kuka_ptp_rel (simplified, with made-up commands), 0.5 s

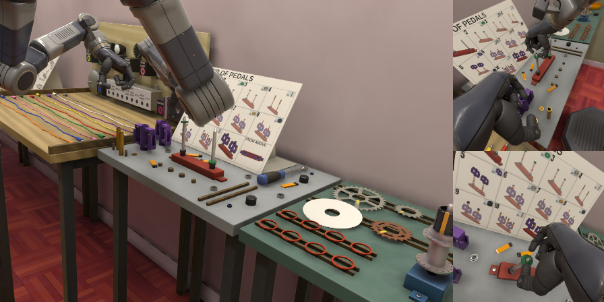R joints 2 37 -70 88 -2 -89 88, 465 57 132, 5 15 -99, 95 -30 0, 13, tips 17 27 106, 17 66 108, 7 43 74, -10 40 66, -21 39 59. L joints 76 26 -49 95 70 -109 -36, 364 266 188, -31 -35 -88, -74 67 0, 18, tips 17 -24 106, 17 -70 108, 6 -43 75, -10 -40 66, -21 -39 60. Torso joints 690. Base. Camera -260 -757 390, 72 63 -30, 68 -73 9

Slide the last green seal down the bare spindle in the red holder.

R: GRIP(4.6)
R: SET_thumb({thumb_x 0.0, thumb_y 3.6, thumb_z 0.1})
R: SET_index({index_x -0.1, index_y -1.6, index_z 0.0})
L: GRIP(17.8)
